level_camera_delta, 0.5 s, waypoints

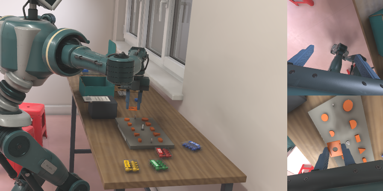R -2 475 1553, -1 100 0, 100 1 5, 33. L -464 419 2049, -1 100 0, 90 1 -44, 110. Base. Camera 584, 2 27 96, 100 -9 0

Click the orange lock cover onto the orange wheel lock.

R403492666499487500467 L500500500 B500500500
